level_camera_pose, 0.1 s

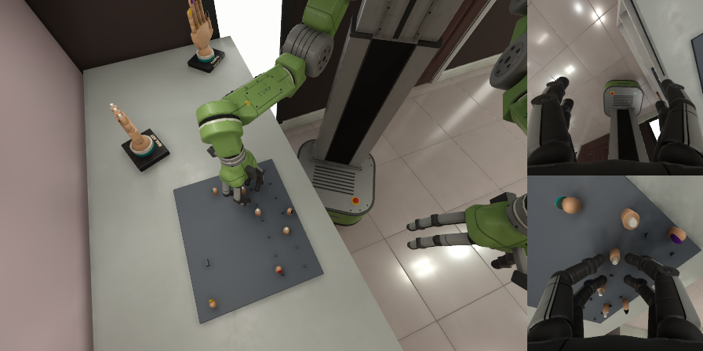R -52 598 283, 14 99 -10, 57 0 82, 27, tips 18 -21 147, 18 22 147, -18 21 146, -18 -21 147. L 360 471 107, 0 100 0, -97 0 24, 126, tips 18 74 147, 18 -74 147, -18 -74 147, -18 74 147. Base. Camera 638, -1 87 48, 100 1 0
R487650321514599490557500582027t500500500i500500500m500500500r500500500 L590618277500600500403500524126t500500500i500500500m500500500r500500500 B500500500

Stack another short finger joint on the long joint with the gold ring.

R487652321514599490558500582027r500501500
